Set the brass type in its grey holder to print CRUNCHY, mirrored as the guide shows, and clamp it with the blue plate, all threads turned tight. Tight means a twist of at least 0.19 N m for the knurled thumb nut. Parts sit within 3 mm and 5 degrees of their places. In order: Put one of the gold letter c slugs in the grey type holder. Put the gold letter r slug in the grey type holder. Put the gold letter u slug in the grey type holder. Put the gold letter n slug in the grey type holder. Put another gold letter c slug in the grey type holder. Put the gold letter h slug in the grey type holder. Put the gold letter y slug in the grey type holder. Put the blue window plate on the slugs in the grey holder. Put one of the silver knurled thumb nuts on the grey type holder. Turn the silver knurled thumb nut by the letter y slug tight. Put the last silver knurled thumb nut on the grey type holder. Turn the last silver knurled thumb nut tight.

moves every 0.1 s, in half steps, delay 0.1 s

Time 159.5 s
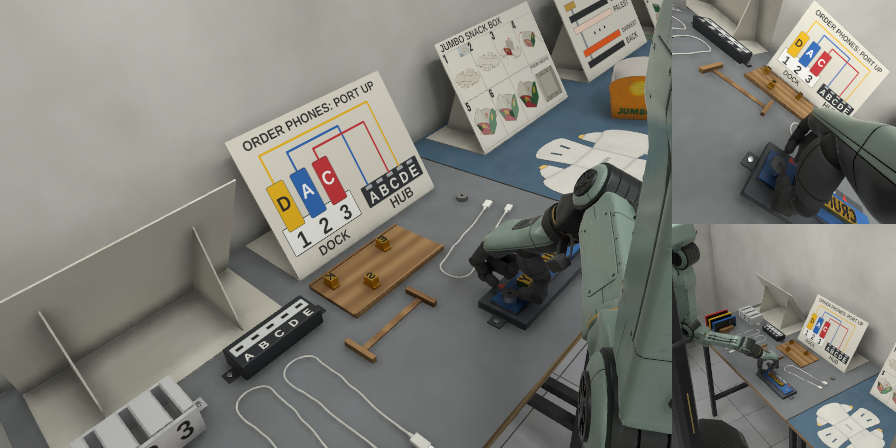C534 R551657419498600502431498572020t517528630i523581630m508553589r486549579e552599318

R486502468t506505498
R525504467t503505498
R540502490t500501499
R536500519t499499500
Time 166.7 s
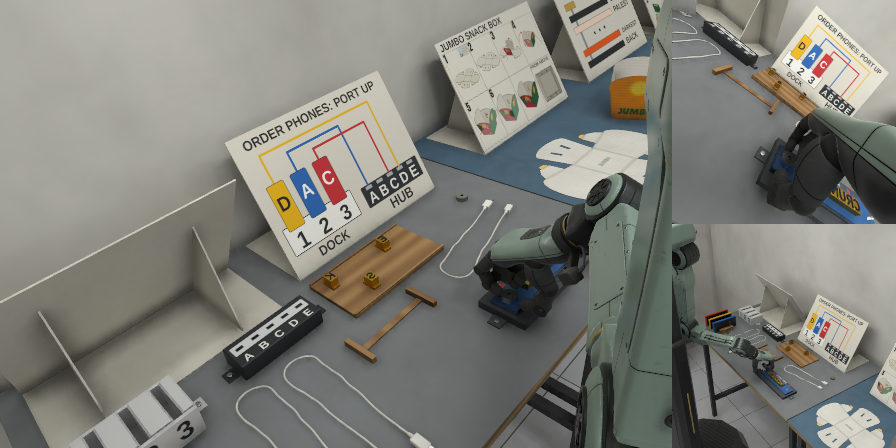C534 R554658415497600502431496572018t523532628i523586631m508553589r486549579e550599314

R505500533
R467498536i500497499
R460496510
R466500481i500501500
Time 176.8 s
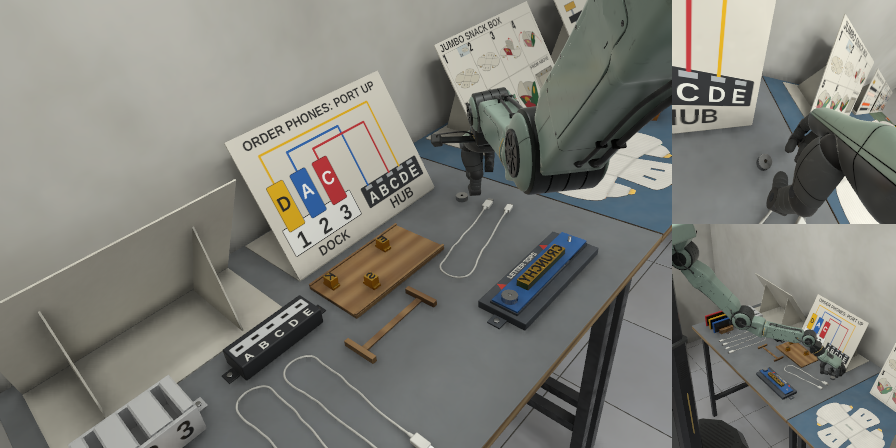C534 R555655506499600501511499599021t522528629i523584631m508552589r486548579e555576391

R500504498
hold
hold
R494502501502500500500
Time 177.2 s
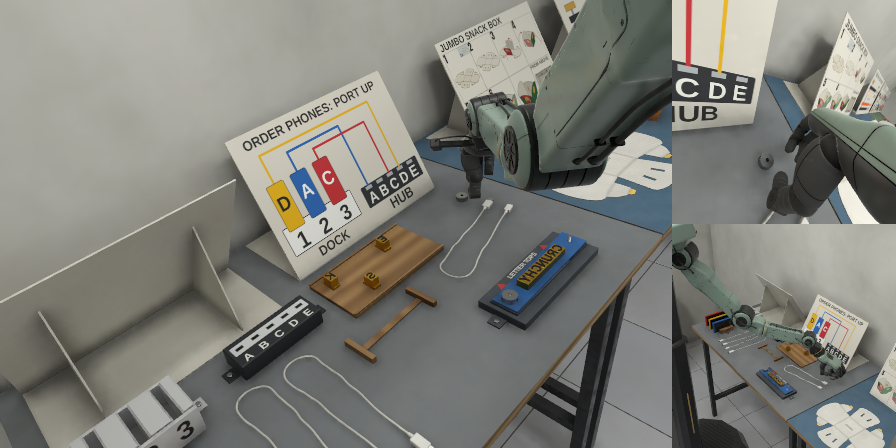C534 R555657506500600502512498599021t522528629i523584631m508552589r486548579e555575392

R486506502
R479514503502500500500
R477522505
R486528502
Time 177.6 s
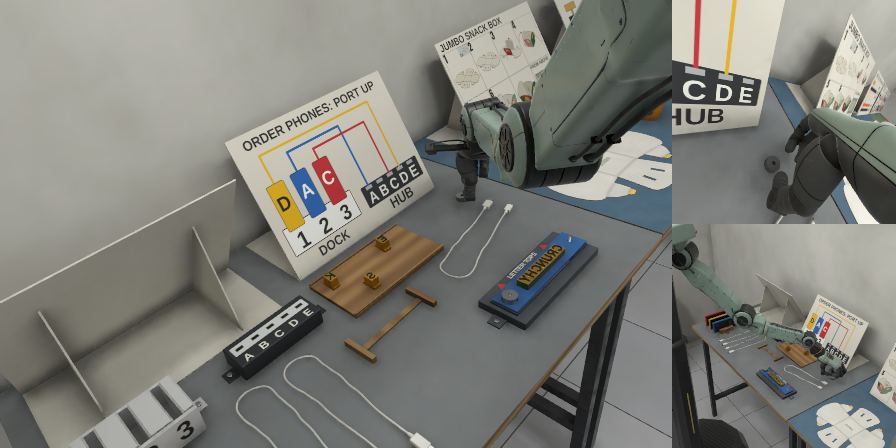C534 R552659507500600503512497599021t522528629i523584631m508552589r486548579e554574393

R494528501
R500520500502500500500
R500512500
R500506500
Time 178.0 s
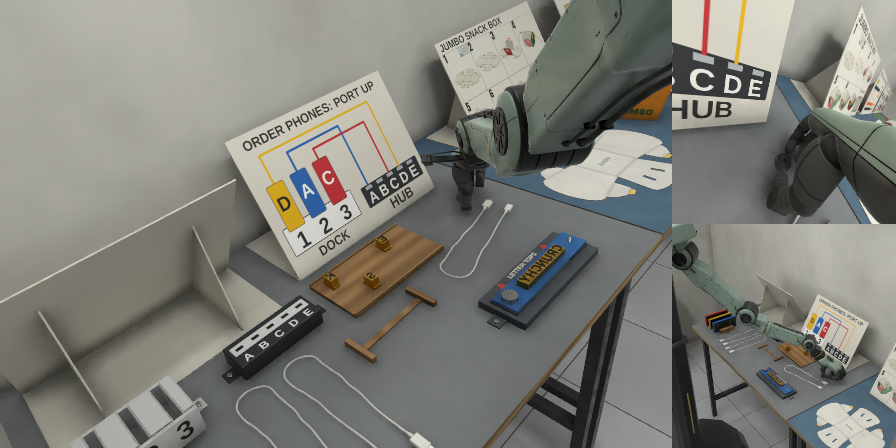C534 R550665507500600504512496599021t522528629i523584631m508552589r486548579e553571397

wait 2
Rt500502500i500498500
Rt500505500i500495500
hold
Ri501495500
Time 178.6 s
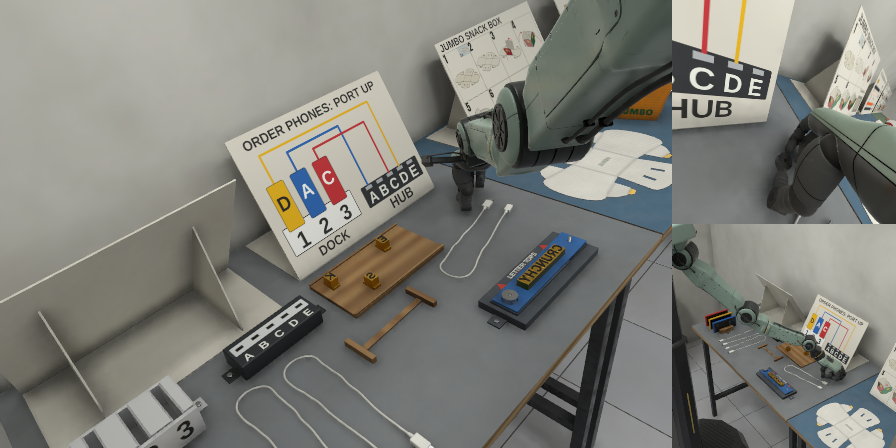C534 R550665507500600504512496599019t522529629i523582631m508552589r486548579e553570398

Rt500502500i501495500
Ri500495500
Rt500502500i500495500
Rt500499499i500499499
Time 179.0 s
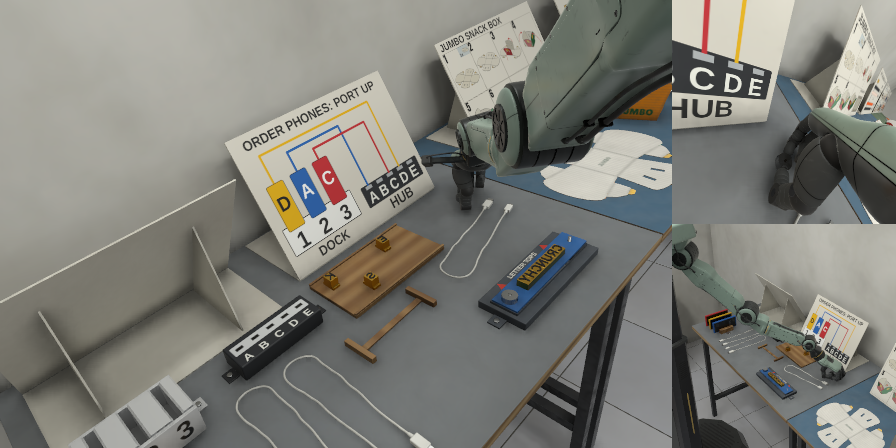C534 R550665507500600504512496599012t522533629i523576631m508552589r486548579e553570398

Rt501502499i501497498m500500498r500501498
Rt501503499i501497498m500500496r500500496
hold
Rt500503499i500495499m500500496r500500497
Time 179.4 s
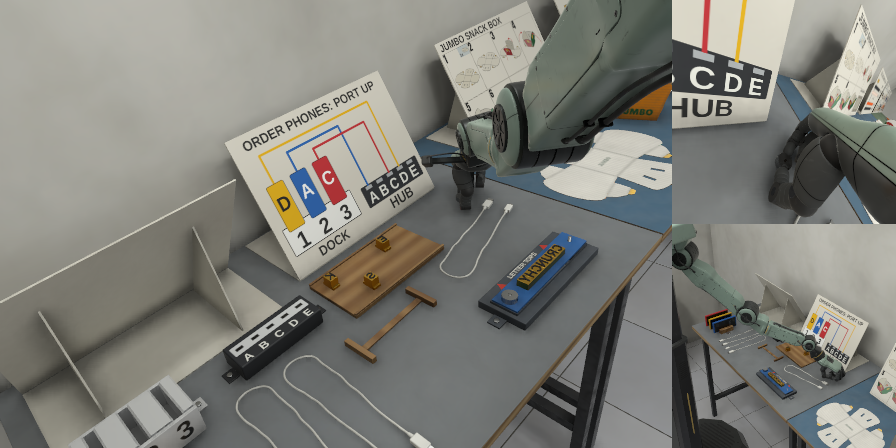C534 R550665507500600504512496599011t523534628i524576630m508552586r486549577e553570398

Rt500503499m500500496r500500497
Rm500500496r500500497
Ri501495498m500500496r500501497
R500498500m500500496r500501497
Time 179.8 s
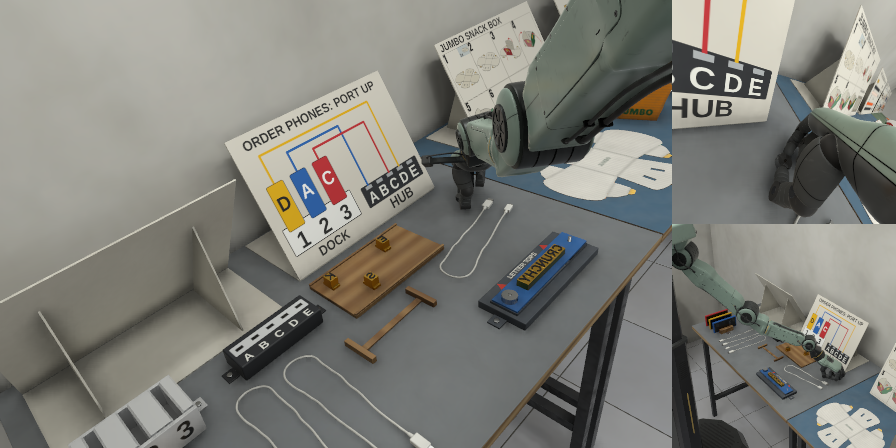C534 R550665507500600504512496599010t523535628i524575631m508552582r486548573e553570398

R500488500
R500474500m500501497r500501497
R500454500
R503442494500498500500
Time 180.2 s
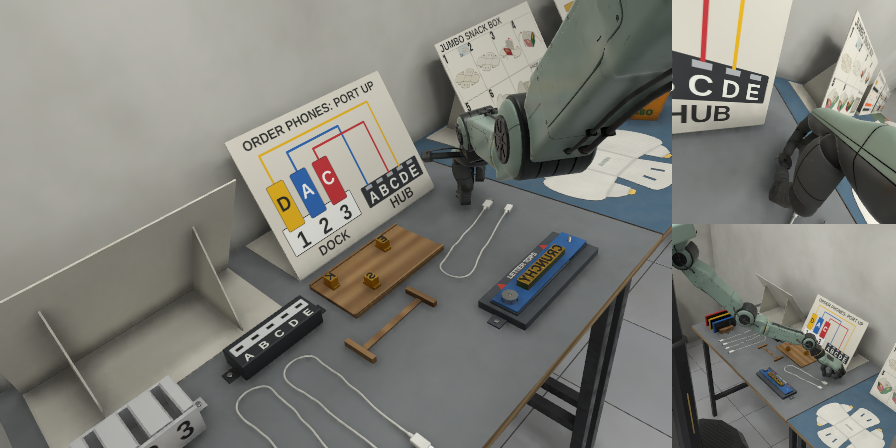C534 R550662507500600504512496599010t523535629i524575631m508553578r486550570e553572395

R513450480500490500500m500501499r500502498
R526470461498482500500
R543488440498472500500
R557498423500466500500
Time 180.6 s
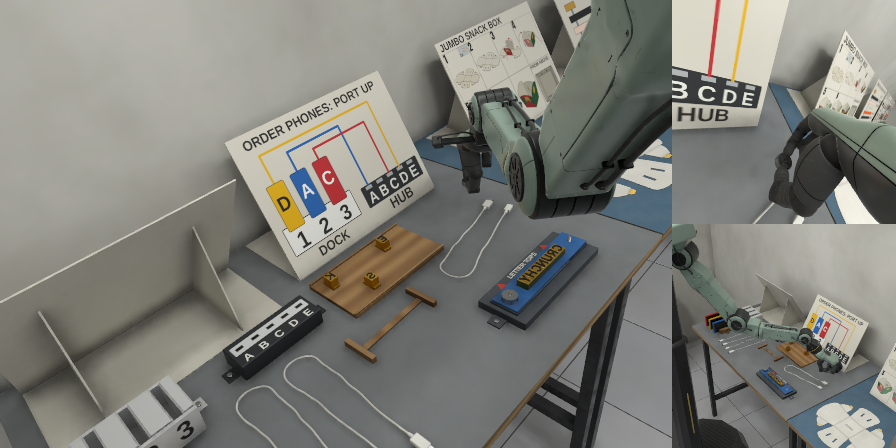C534 R553652503500600504505496600011t523535629i524575631m508554576r486552567e555580385

R563502412500462502500
R563500410498458502500
R566502406498456500500
R571504403498456500500
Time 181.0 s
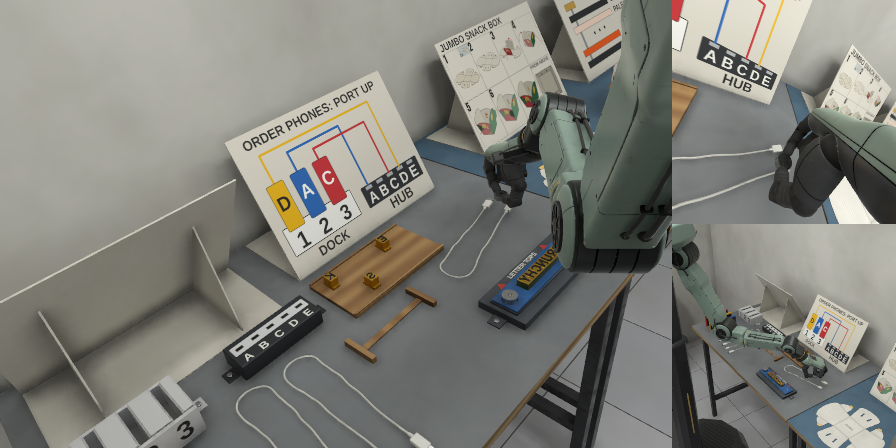C534 R568652482499600504473496596011t523535629i524575631m508554576r486552567e563589370

R573504399496454501500
R571502401496454501500
R563500412498460500500
R551502428498468500500
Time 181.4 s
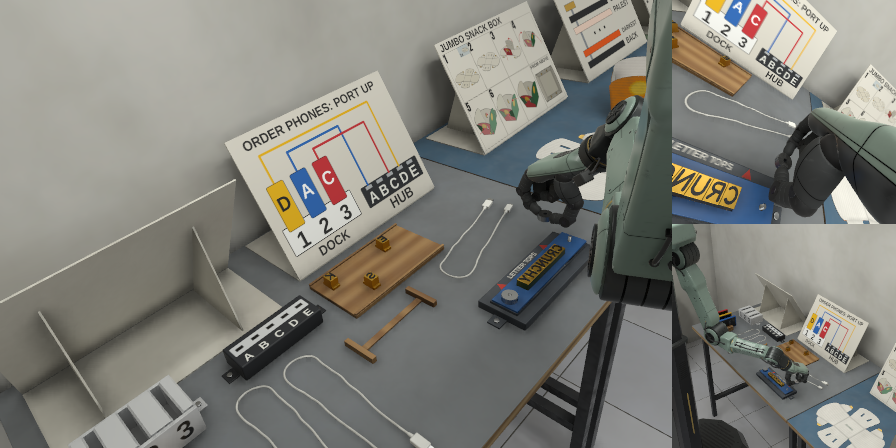C534 R583652461499600503442497582011t523535629i524575631m508554576r486552567e569593360

R535506454496478501500
R518514476496488501500
R509514491
hold
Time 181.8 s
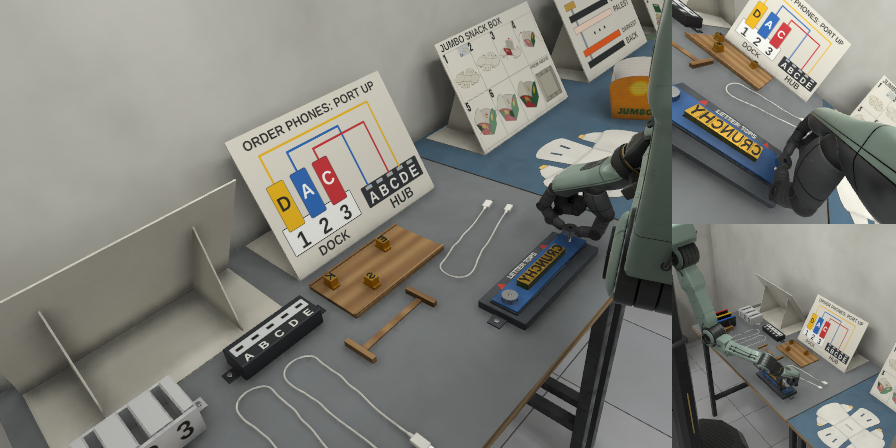C534 R589653452498600503432497573011t523535629i524575631m508554576r486552567e572593357

R500500500
hold
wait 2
R500502500500498498500
R500504500
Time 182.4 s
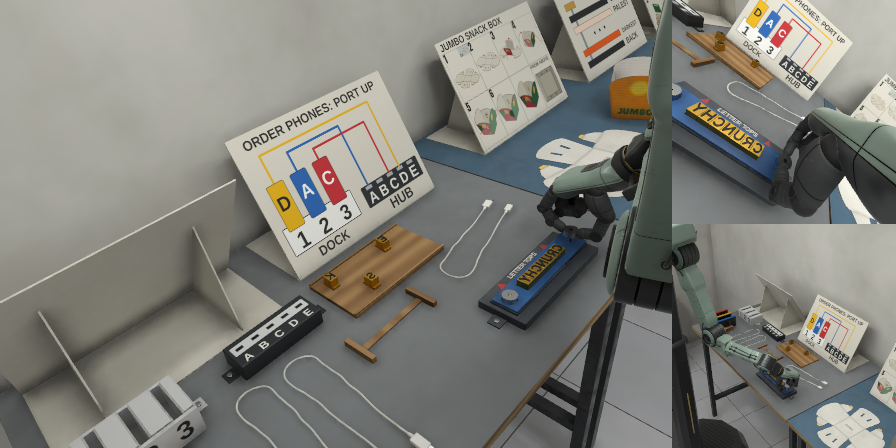C534 R589654452498600502432497573011t523535629i524575631m508554576r486552567e573593357

R500506500
R500506500
R500506500
R500506500
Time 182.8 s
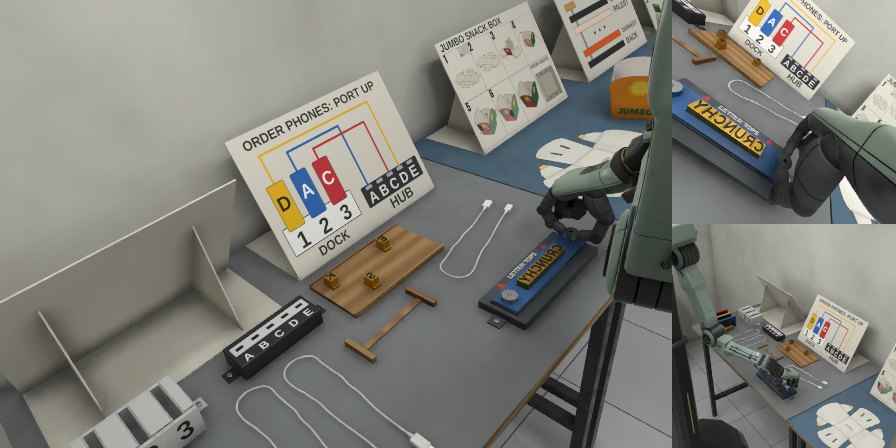C534 R589655452499600502431498572011t523535629i524575631m508554576r486552567e573593358

R500506498t499503498
R500504498
R500504500
R500504500
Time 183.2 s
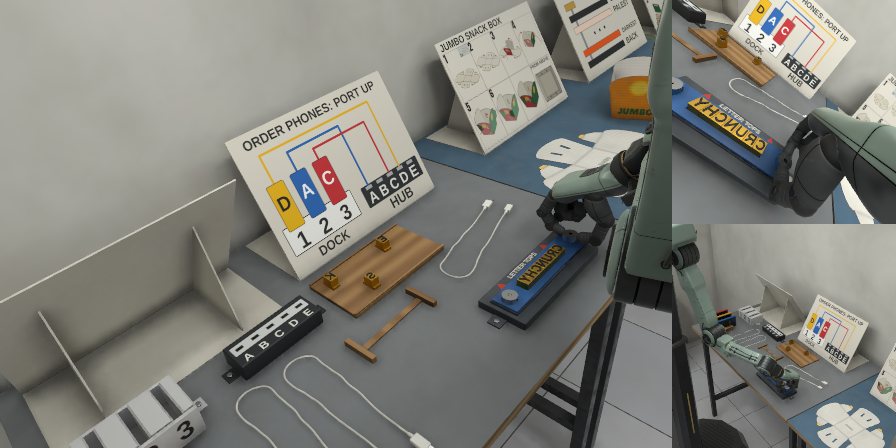C534 R589657452499600502431498572011t523535628i524576631m508554576r486552567e573593358

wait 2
Rt499502499
Rt499501499i500497499
Rt501500500i500499500
Rt500499500i500501500
hold
Rt500499500i500501500
Rt500498500i500501500
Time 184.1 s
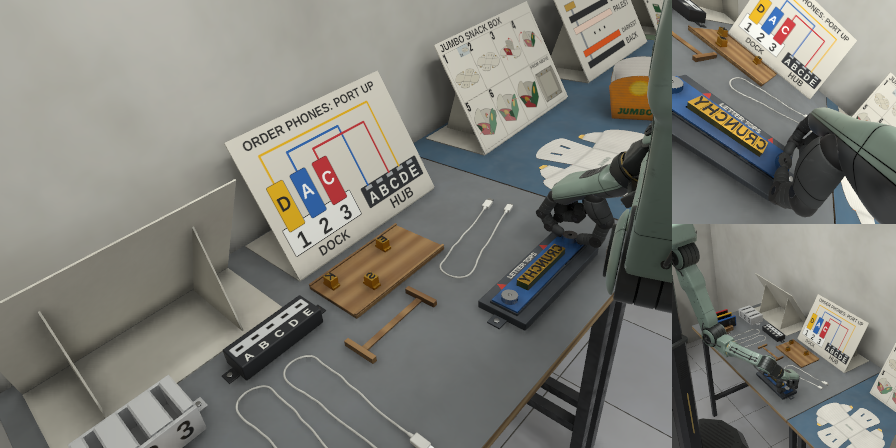C534 R589657452499600502431498572013t522534629i523578631m508554576r486552567e573593358

Rt500495501i500504499
Rt500496499
Rt500499500i500503500m500499502r500499502
Rm500499506r500498506
R500502500m500498509
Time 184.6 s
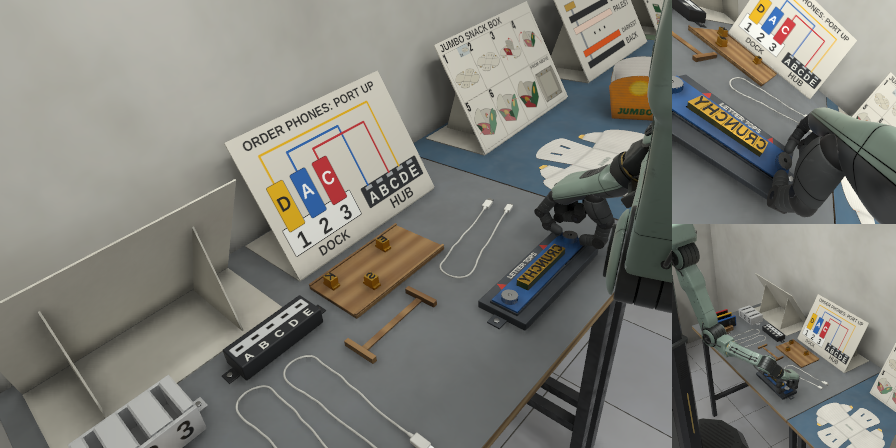C534 R589657452499600502431498572019t522530628i523581630m508554577r486552567e573593358

Rm500499509r500499506
R505502495m500500507r500499506
R510502487502500502500r500499506
R521502493m500500502r500499504
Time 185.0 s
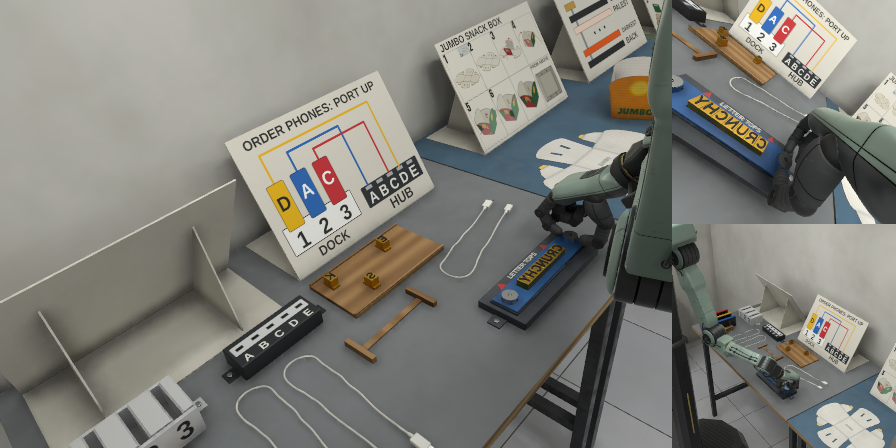C534 R590658452499600502431498572017t522531629i523582631m508552587r486550575e573593358

R536500505i500499499m500500501
R521500523i500496499
R480500538i500495498
R460498525
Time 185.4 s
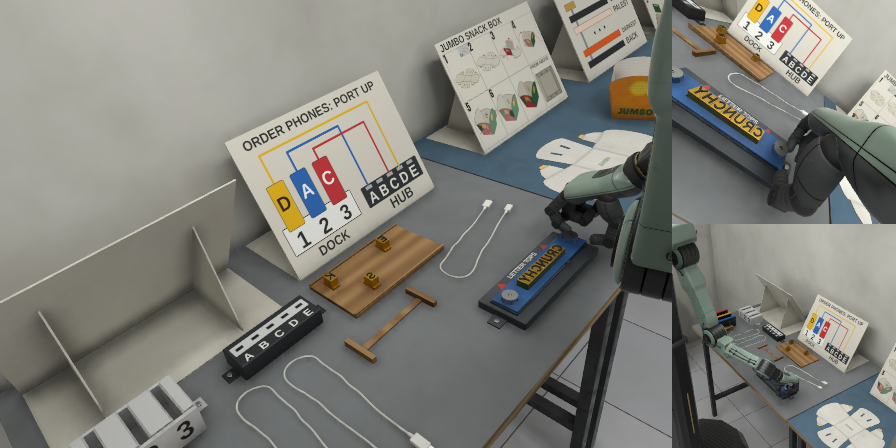C534 R594658453498600502431497572018t522531629i523583631m508552589r486549579e576591360

R463498491i500499500r500500501
R466498473i500501501
R458500472
R474502470t504504498
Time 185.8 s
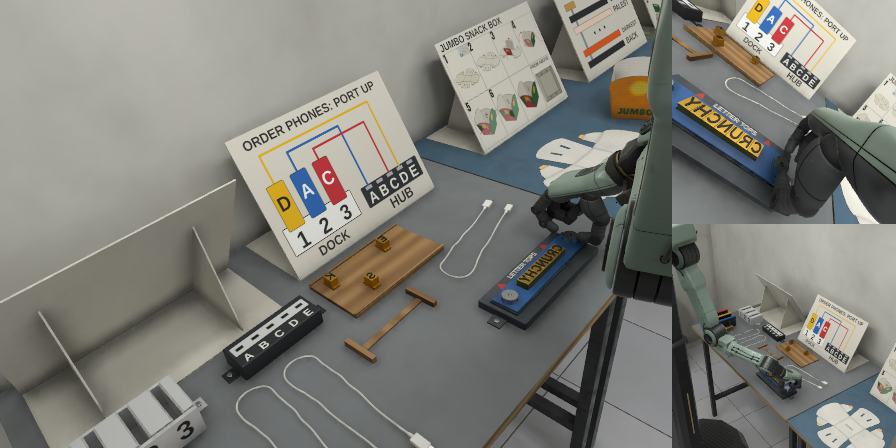C534 R587657453498600502431497572020t519528630i523581630m508552589r486549580e572593358

R513502464
R538502477
R537502509t500499500
R536500527t500499500
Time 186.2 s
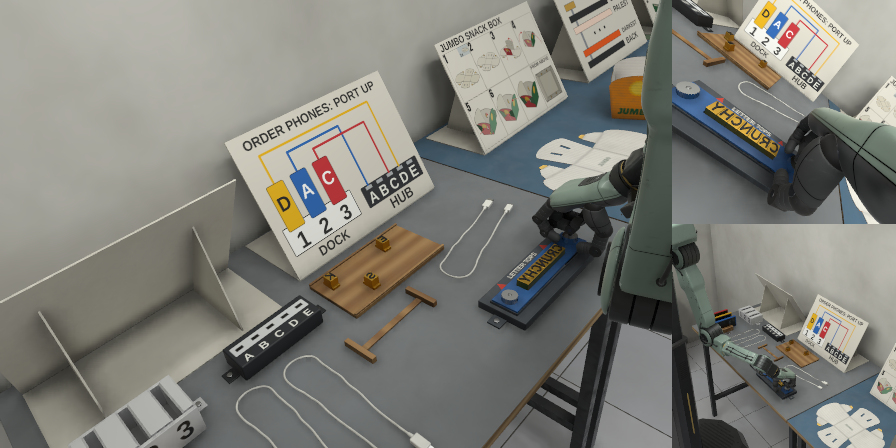C534 R587658447498600503431497572016t523532628i523582631m508552589r486549580e571595353

R543498526i500498499
R524500530i500495498
R482498538i500494498
R458496522i500498499
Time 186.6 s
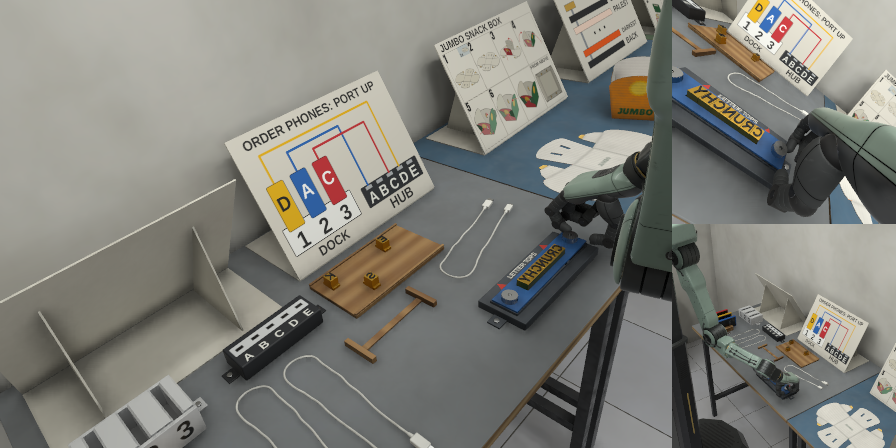C534 R594658453498600502431497572018t523531628i523583631m508552589r486549580e576591360

R463498491i500500501
R466500473
R456502471
R472504470t505503499
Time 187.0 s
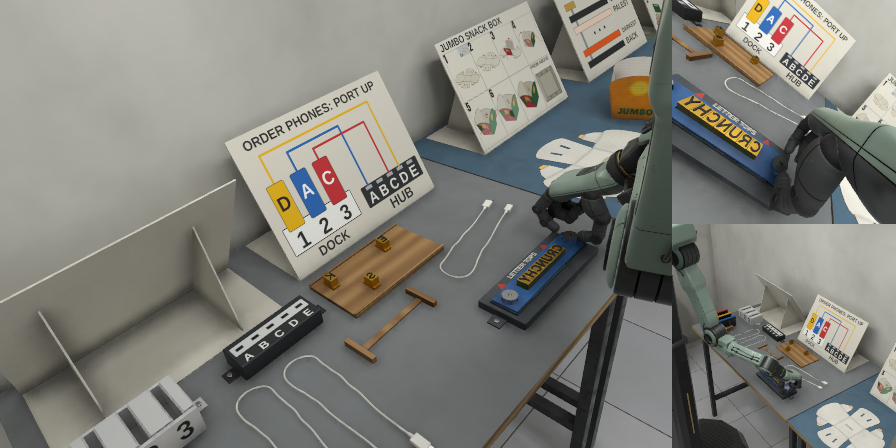C534 R588657453498600502431497572019t519529630i523581631m508552589r486549580e572593358

R511504463t502504498
R538502477i500500499
R539500508t499500500
R536500527
